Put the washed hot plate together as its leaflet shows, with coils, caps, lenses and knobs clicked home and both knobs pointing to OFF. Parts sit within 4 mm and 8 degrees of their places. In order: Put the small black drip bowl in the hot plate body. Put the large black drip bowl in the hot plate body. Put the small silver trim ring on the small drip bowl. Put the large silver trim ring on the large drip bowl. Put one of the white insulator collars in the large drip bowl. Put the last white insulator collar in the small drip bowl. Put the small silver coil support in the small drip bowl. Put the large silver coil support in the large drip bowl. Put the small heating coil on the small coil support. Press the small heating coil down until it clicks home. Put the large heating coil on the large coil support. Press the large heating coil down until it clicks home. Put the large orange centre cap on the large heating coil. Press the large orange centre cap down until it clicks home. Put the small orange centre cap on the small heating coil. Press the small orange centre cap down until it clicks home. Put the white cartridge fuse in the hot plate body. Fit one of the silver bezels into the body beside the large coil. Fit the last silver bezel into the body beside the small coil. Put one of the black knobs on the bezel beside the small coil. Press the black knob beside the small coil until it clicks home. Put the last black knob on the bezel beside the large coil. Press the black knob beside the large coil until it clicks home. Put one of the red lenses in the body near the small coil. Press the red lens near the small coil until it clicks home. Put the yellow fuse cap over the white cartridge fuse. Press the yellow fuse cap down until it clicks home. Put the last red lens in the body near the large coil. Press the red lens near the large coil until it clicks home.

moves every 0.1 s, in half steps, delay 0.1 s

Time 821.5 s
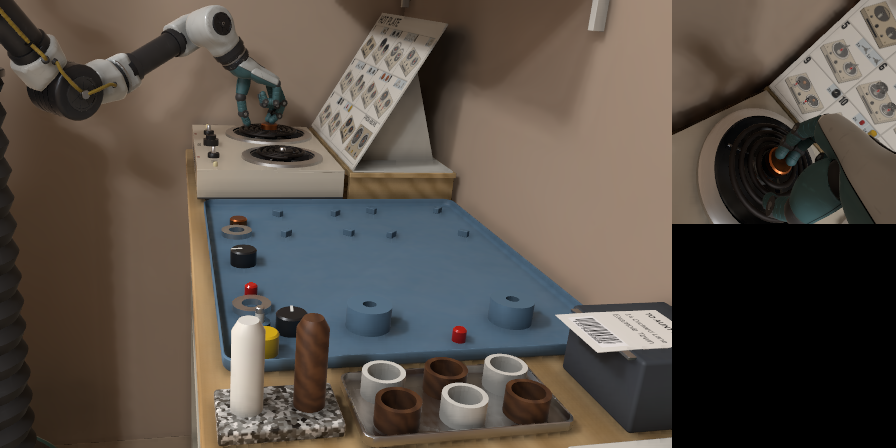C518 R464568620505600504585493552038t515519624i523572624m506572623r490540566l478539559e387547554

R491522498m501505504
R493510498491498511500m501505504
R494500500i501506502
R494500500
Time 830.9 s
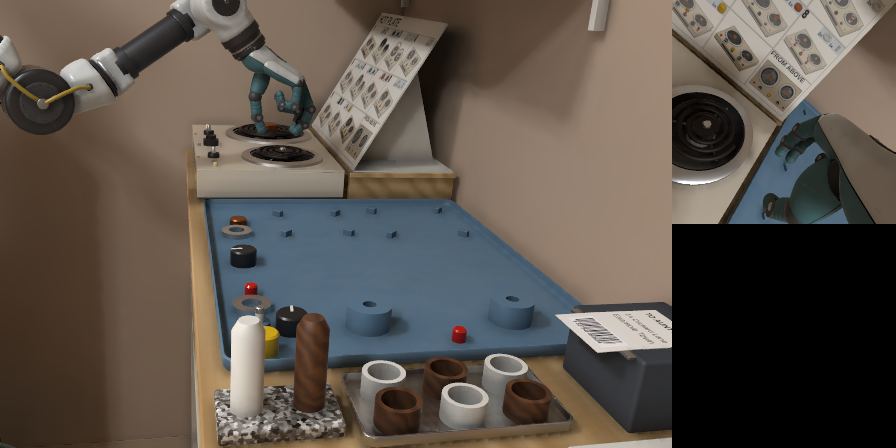C518 R479557546500600500596500529042t515518624i523575626m507576625r490540566l479539559e390545513

R483514467500494500500
R474528445500488500500
R467538426500484500500
R461546413500480500500
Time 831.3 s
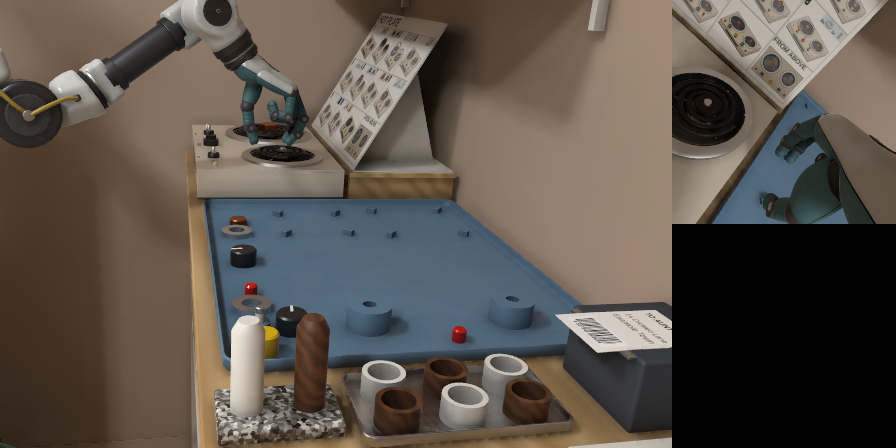C518 R475562536500600499593500536042t515518624i523575626m507576625r490540566l479539559e387551501

R458550408500478500500
R459554414500478500500
R464554429501480502500
R475550455501486502500
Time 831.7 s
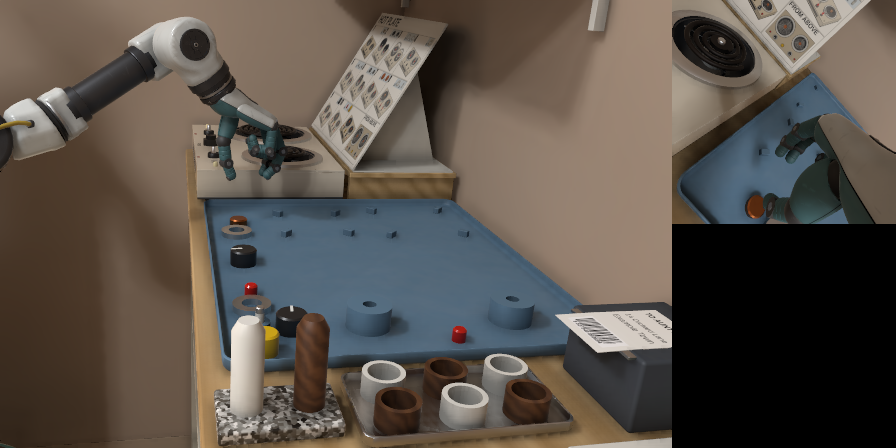C518 R467573518500600499587500549042t515518624i523575626m507576625r490540566l479539559e380555474

R487542477500492500500
R496524493500496500500
hold
hold
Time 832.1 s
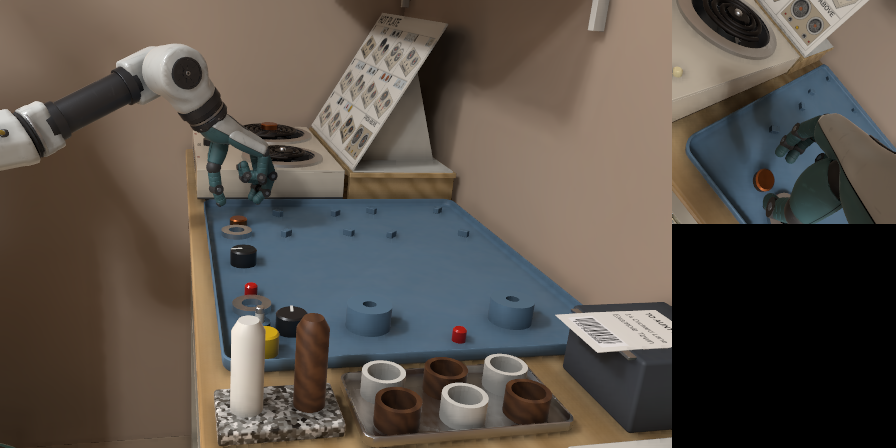C518 R466579515500600500585500553042t515518624i523575626m506576625r490540566l479539559e378555468

R498498501
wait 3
R499496504
hold
hold
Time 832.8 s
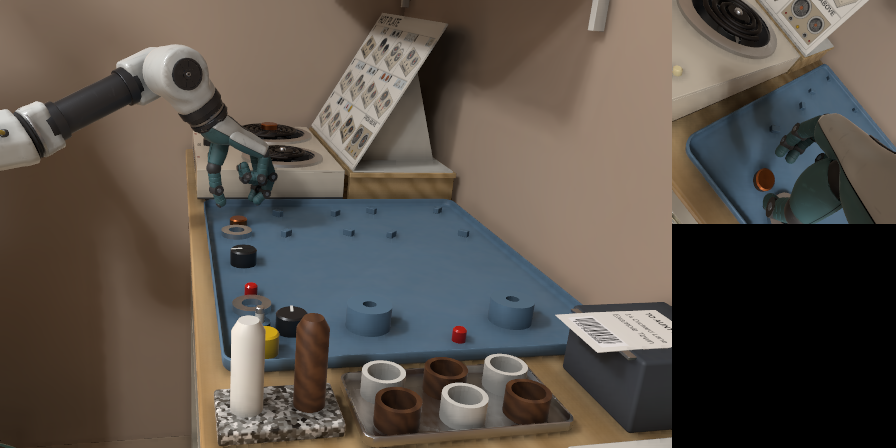C518 R466580515500600500585500553042t515518624i523575626m506576625r490540566l479539559e378555469

R498498501
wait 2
R498510501
R498522501
R496528501502500499500
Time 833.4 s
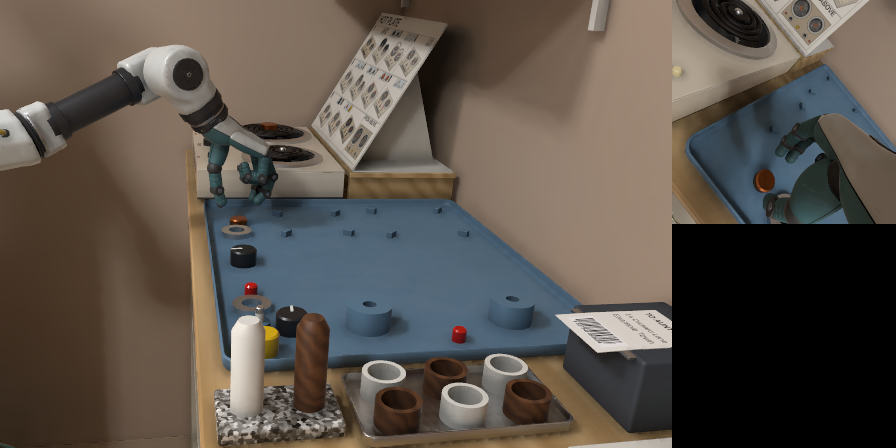C518 R466581515500600500585500553042t515518624i523575626m507576625r490540566l479539559e377556469

R498524501
R498518501
R498514501t500504500i500494500m500495500
R498510501
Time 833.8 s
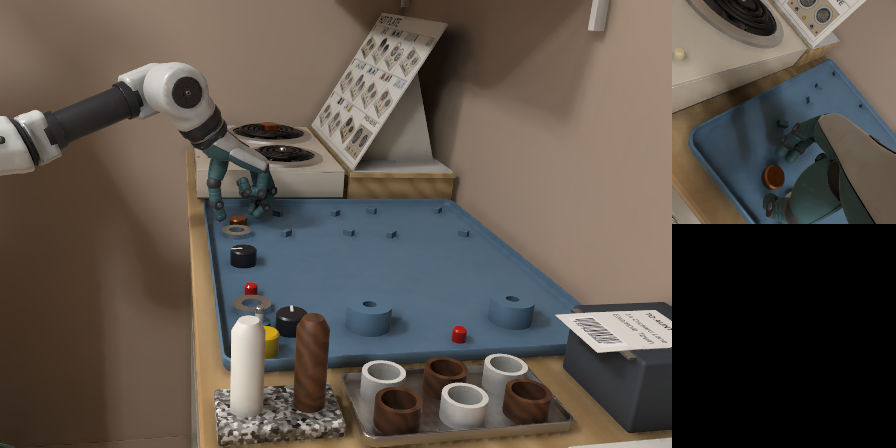C518 R466586515500600501585500553042t515518624i523575626m506576625r490540566l479539559e376557469

R498506501t500504500i500494500m500495500
Rt500503501i500494500m500495500
Rt500503500i500494500m500495500
Rt500504500i500494500m500495500
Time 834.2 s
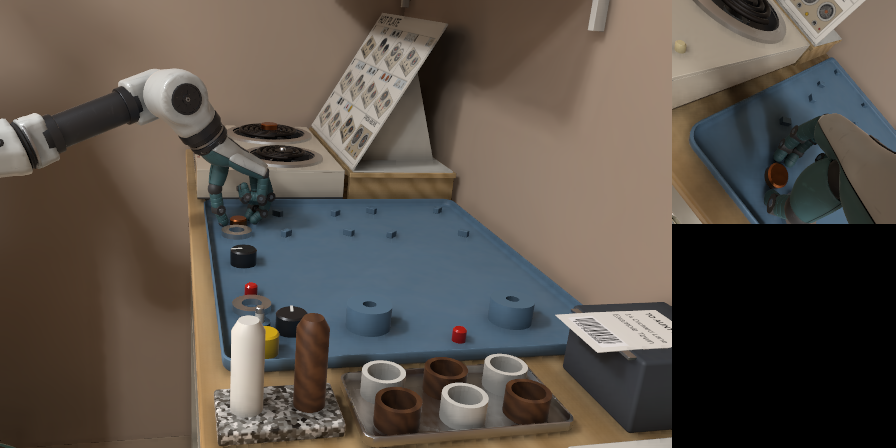C518 R466588515500600501585500553030t515523625i524567626m506569625r490540566l479539559e375557469

Rt500506500i500494500m500495500
Ri500494500m500495500
Rt500501500i500498500m500495500
Rt500500499i500499499m500497500
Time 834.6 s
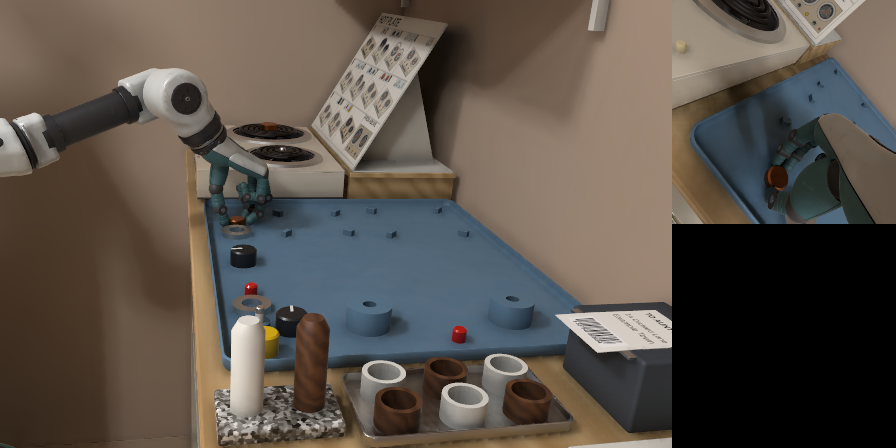C518 R466587515500600501585500553023t515525625i524562626m506563626r490540566l479539559e375557469

Rt500508498i499495498m500498498
Rt501513497i499493498m500497498r500500498l500500498
Rt501516497i499492498m500496498r500500497
Rl501500497
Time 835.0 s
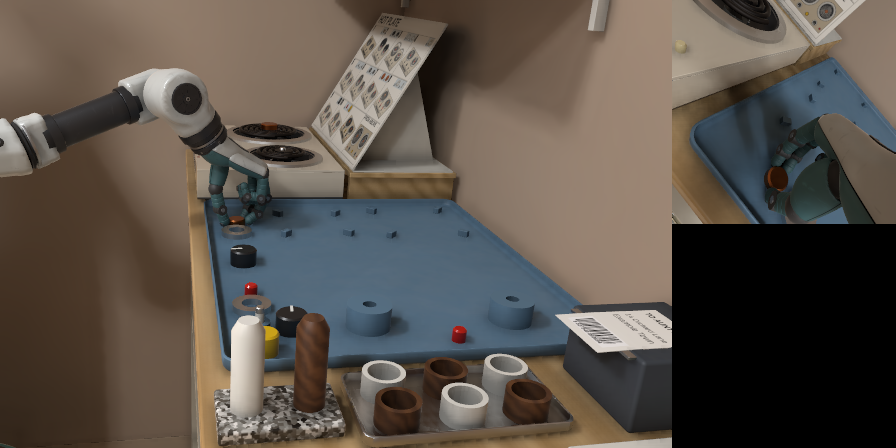C518 R466588515500600500585500553021t515525624i524561626m507562625r490540565l479539558e375557469

Rm499495498r500500497
Rr500500497l501501498
Rl500500498
Rt502514497r500500497l500500498
R499496502
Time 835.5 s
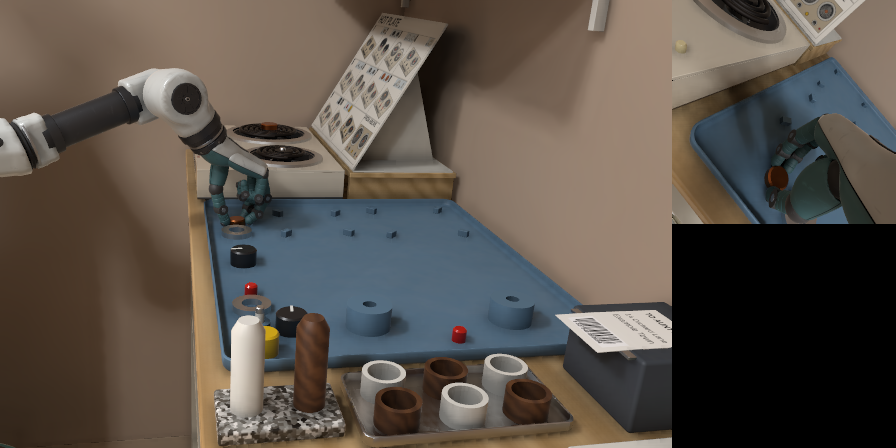C518 R466588515500600500585500553021t515526625i524561626m506562625r490540561l479540555e375557469

R499482502r500501497l500501498
R500464506
R504442522499496498500
R507430542500494500500r499501499l500501499
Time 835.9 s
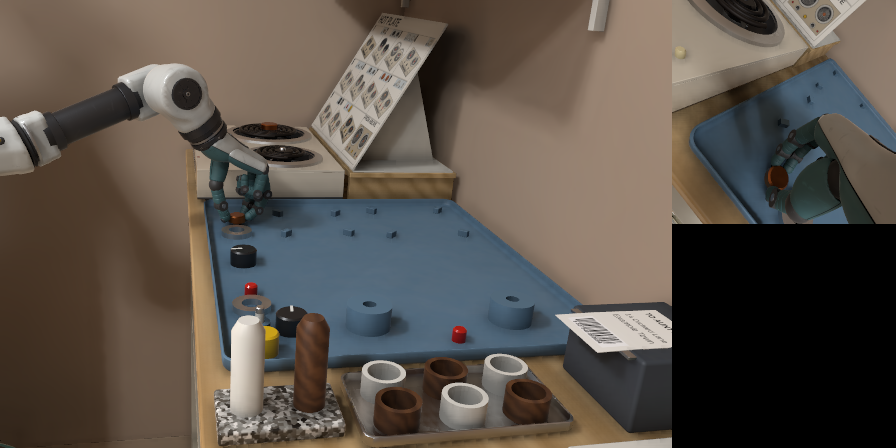C518 R466584516500600500585500553020t515526625i524561626m506562625r490541558l479540552e377556470

R515428569500492500500
R520436588500492500500
R524448601500492500500r500501499l500501499
R523458606500492500500
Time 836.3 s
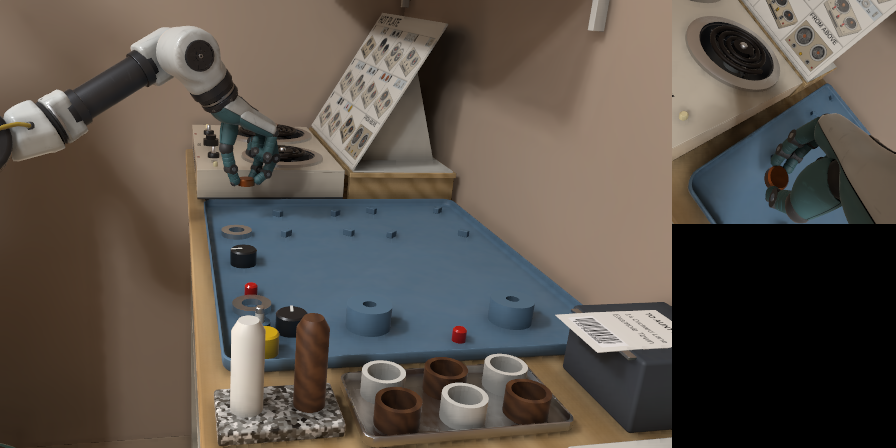C518 R469571530500600501582500557020t515526625i524561626m506562625r490541557l478541552e384554489

R524466608500492500500
R524468608499490498500
R524472608499490498500
R524474608499492498500
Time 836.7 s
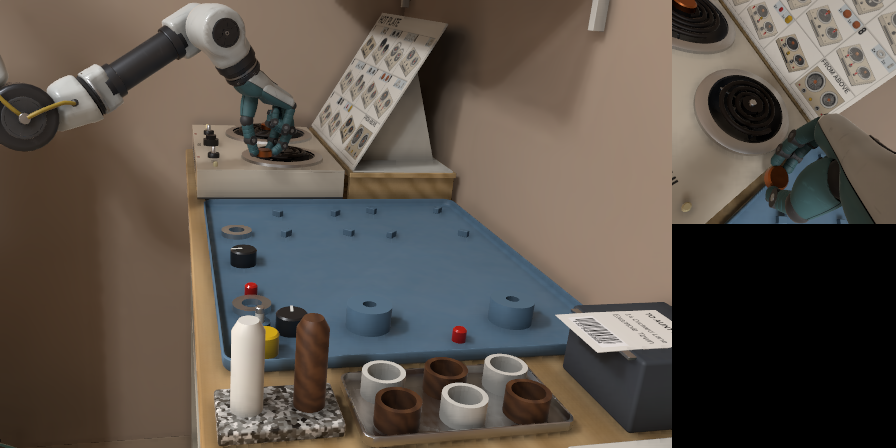C518 R474565551500600500578500562020t515526625i524561626m506562625r490542556l478542551e389546511

R523482604500492500500
R519492592502494499500
R511508563501496498500
R505520534501498498500
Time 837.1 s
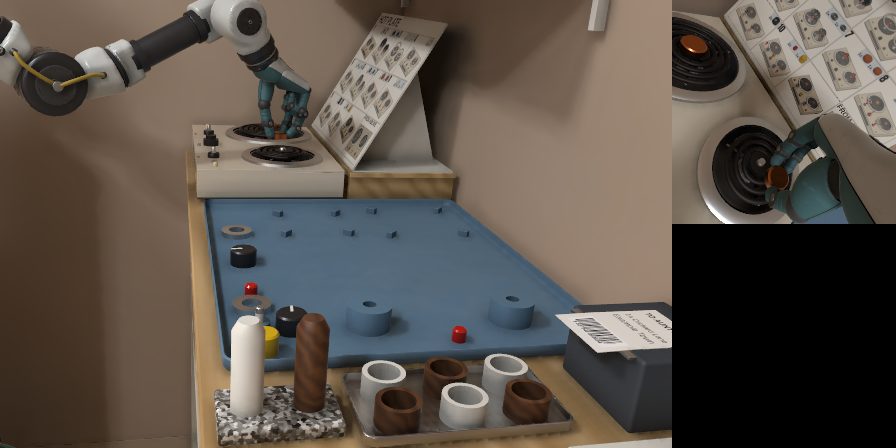C518 R479563571499600501575500566020t515526625i524561626m506562625r490542556l478542551e393537524

R499516513
hold
R496498501
hold
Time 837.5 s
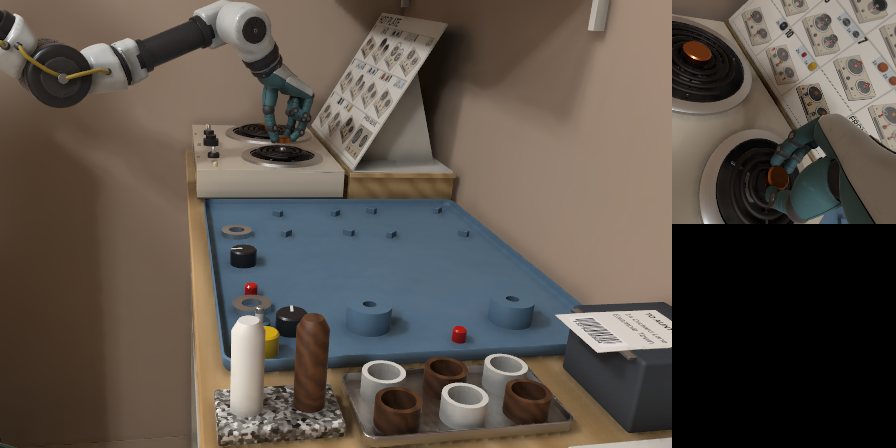C518 R480566574500600501575499567020t515526625i524561626m506562625r490542556l478542551e392536525

hold
R498502499501500502500
R498508499501500504500
R498510499
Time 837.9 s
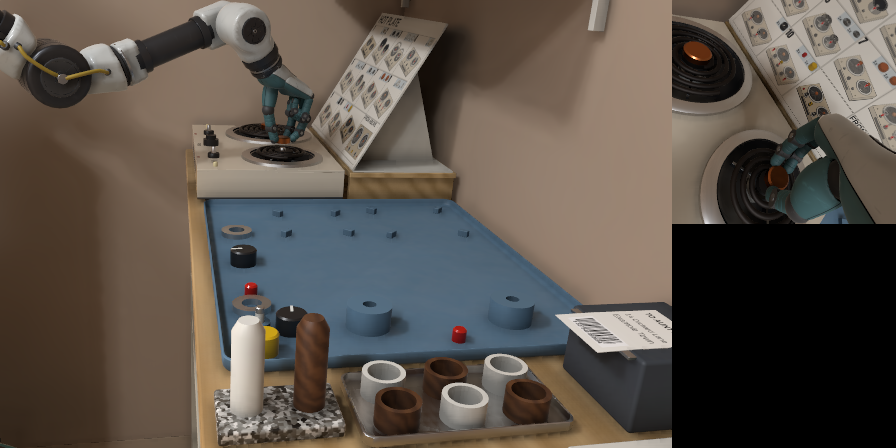C518 R479567574499600501575500567020t515526625i524561626m506562625r490542556l478542551e393536525

R498506501
R498506501
R498504501i498491497r500501499
hold
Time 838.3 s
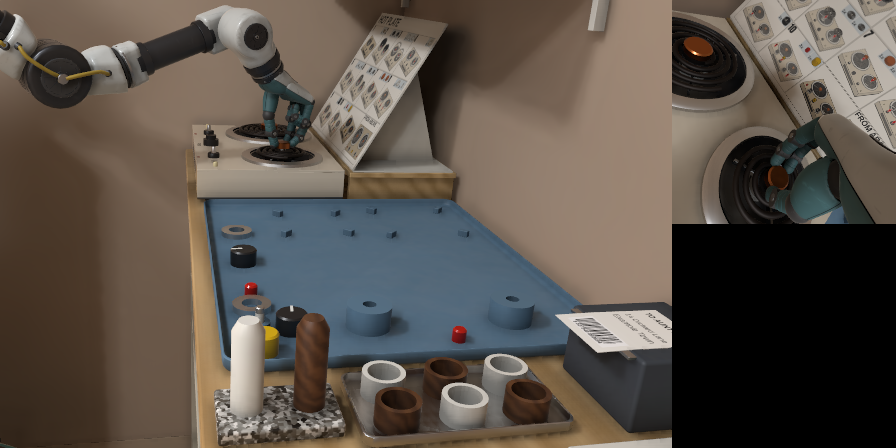C518 R480569574498600502575500567020t515526625i524561626m506562625r490542556l478542551e393537524

hold
hold
Rt501507499i499496499m500498500
Rt500501500i501500500m500499500
Rt500498500i500502500m500502500
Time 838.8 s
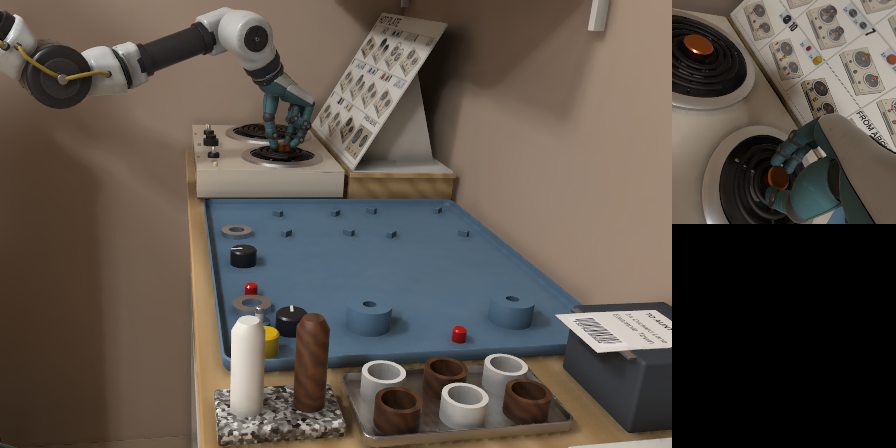C518 R480569574498600502575500567021t515525625i524561626m506563625r490543556l478542551e393537524

Rt500496500i500504500m500504500
Rt500494499i500510499m500508499r500499502l500499501
Rt500497500i500509500m500507500r500498506l501497503
Rt500501500i500505500m500504500r500499504l500498504
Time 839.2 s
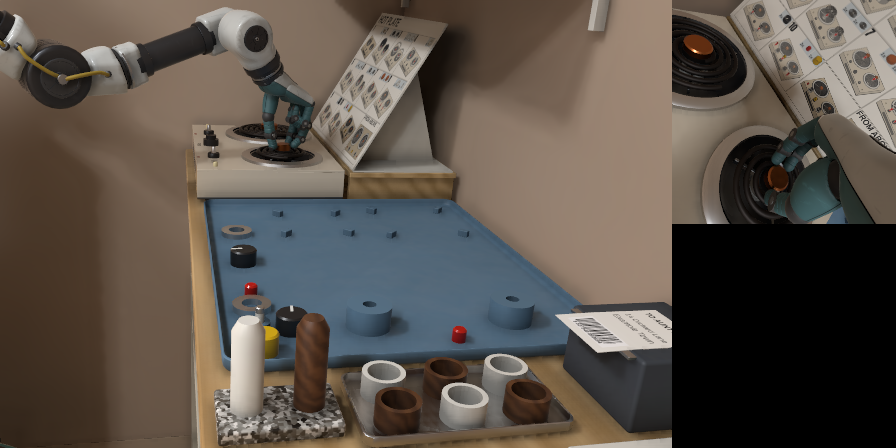C518 R480569574498600502575500567033t514521625i524568626m506568625r490542557l478542551e393537524

Rr500497504l501498506
Rr500499505
Rl501500504
R496492501r500501503l500500502
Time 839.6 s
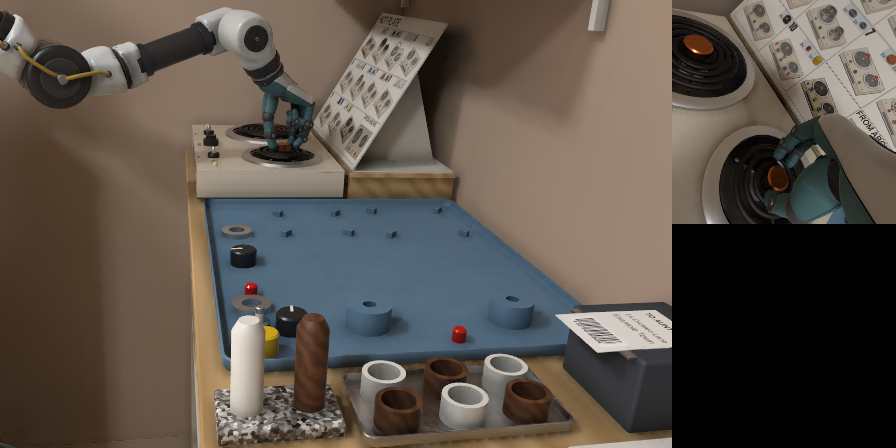C518 R480569574498600502575500567034t515522625i524571626m506571625r490540563l479539558e393537524

R496488501r500500502
R496482499l500500501
R493476498r500500501
R487478491499500498500
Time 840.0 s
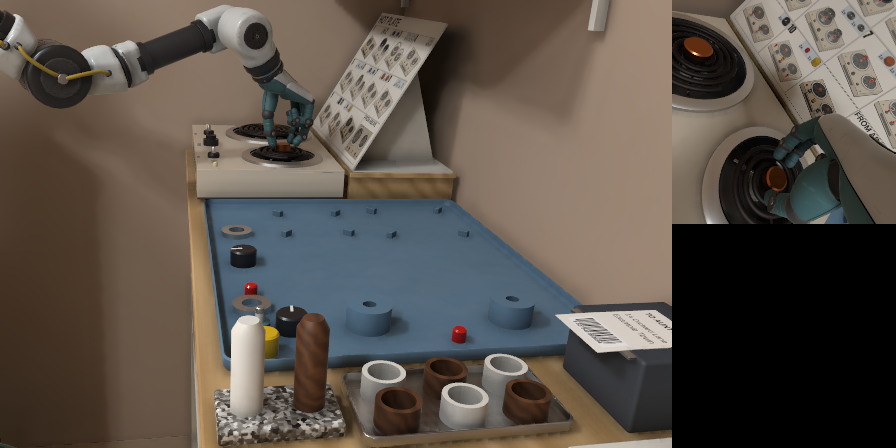C518 R479567574498600502575500567033t515522625i524571626m506571625r490540566l478539559e393536525

R476484482497500497500
R471496479
R477502484
R487506491
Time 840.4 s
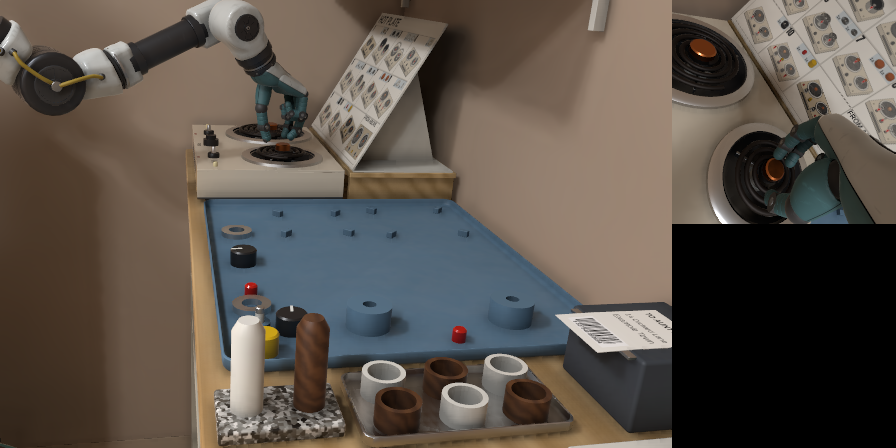C518 R476565570500600500575500567033t515522625i524571626m506571625r490540566l479539560e389541523

R495510495
R498508501
hold
hold
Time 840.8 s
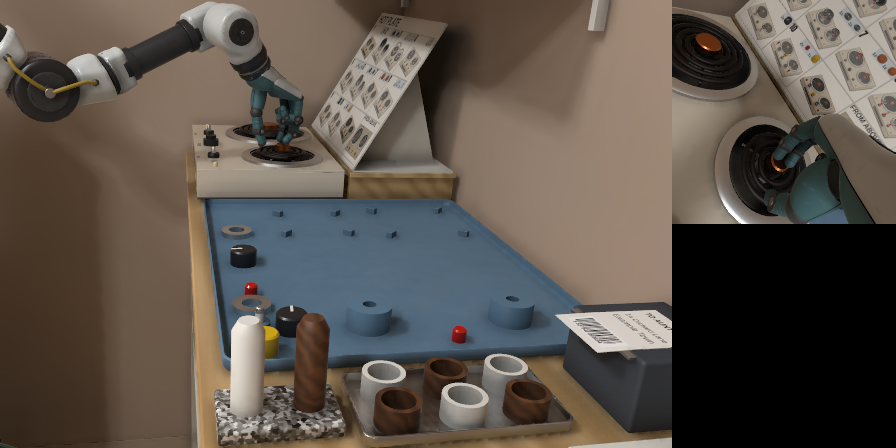C518 R475567569500600501575499567033t515522625i524570626m506570625r490540566l479539560e389542522

R498514499
R498526499
R496538499i499501500m501501501
R495548497m501502501
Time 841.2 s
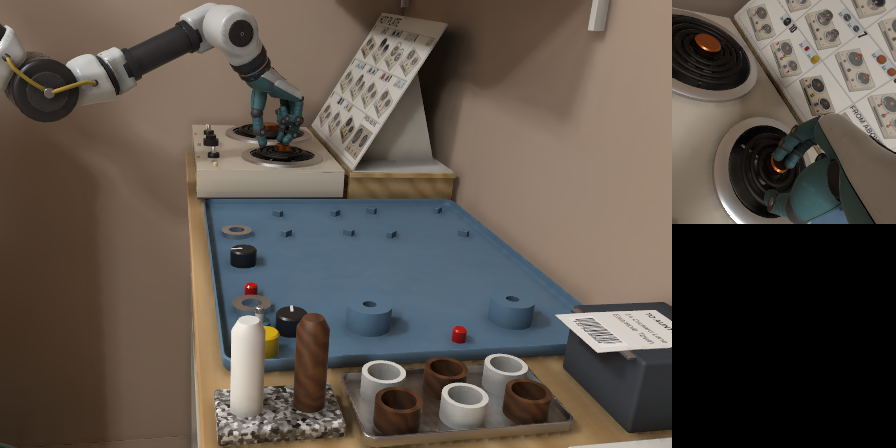C518 R475567570502600502575498567031t515522625i524569625m506569624r490540566l479539560e388542522

R495552497i500503501
R495556495i500504501m501504502
R495556495i500505502m501505503
R493554496i499506502m501506503
